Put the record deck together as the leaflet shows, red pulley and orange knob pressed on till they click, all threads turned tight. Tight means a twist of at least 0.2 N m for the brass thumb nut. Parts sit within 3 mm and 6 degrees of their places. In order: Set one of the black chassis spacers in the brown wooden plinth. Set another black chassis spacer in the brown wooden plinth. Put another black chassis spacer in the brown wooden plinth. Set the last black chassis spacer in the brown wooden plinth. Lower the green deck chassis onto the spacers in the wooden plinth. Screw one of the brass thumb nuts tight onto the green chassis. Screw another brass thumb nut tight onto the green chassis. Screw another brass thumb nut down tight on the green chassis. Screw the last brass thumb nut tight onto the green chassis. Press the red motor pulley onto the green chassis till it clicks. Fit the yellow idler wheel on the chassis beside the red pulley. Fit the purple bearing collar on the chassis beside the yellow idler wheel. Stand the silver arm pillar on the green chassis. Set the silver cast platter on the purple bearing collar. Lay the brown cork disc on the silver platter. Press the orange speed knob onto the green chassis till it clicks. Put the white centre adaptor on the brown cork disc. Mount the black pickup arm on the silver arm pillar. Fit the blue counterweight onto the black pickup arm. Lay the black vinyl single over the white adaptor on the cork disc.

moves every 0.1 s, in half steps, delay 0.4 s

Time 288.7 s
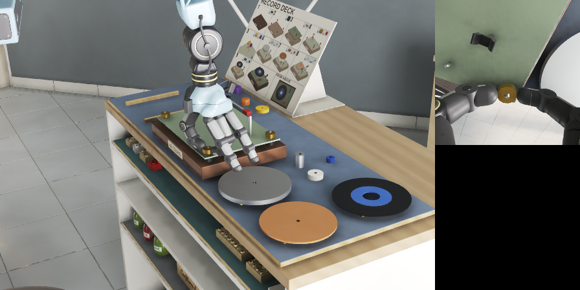C525 R490680626500600500579500439024t500475657i530618662m500522658r470619662e461498623

R500500500500594500500t500519490i500492506m500471483r500492506
R501500498500612500500t500516492i500492505m500476487r500492506
R501500498500614500500t500510496i500496503m500484493r500497502
R501500498498614499500t500502499i500502498m500496499r500503498e505500528
R501500498498598499500t500500499i500505496m500500499r500505496
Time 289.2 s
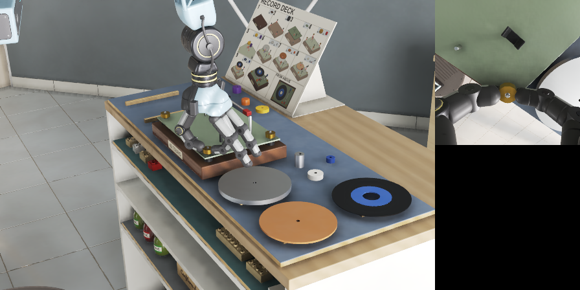C525 R490680626499600500585501448018t500479656i530614665m500520658r470616664e460498620

R501502498500560500500t500499499m500500499
R501502498500508500500m500501499
R501500498500448500500t500499500
R500500500500406500500t500499500i500501500m500501500
R498500499500390500500m500501500
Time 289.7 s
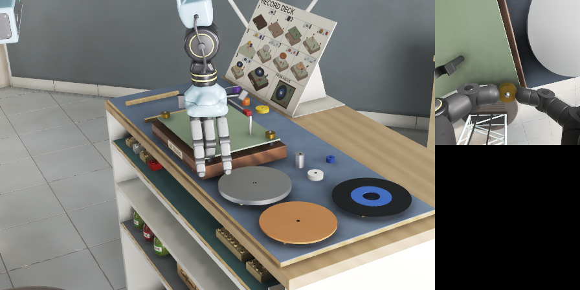C525 R490680627500600500508500400020t500477657i530612666m500521659r470615665e461498628

R497500500500388500500
R500500500500386500500
R500500503502400501500t500500501i500510492m500500502r500509493
R500500500502444501500t500502501m500500501
R500500500500496500500t500512495i500504497m500484492r500502499
